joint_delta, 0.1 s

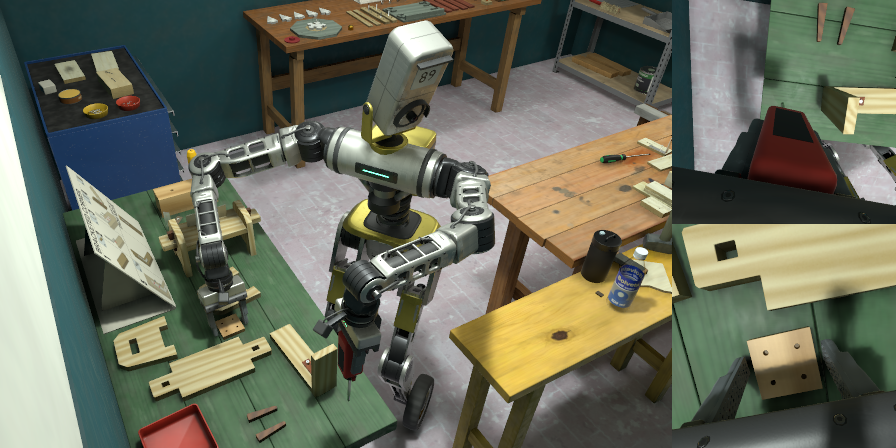R joints 71 53 -87 94 82 -65 -16, 484 -235 836, 13 20 -97, 84 -55 0, 74. L joints 107 19 -106 52 110 -88 -10, 597 161 1055, 6 -6 -100, -65 -76 1, 42. Torso joints 409. Base. Camera 1275 452 1988, -70 -34 -63, -45 90 1

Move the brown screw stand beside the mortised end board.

R500501500501499500501505 L501501500501500499501490 B500500500
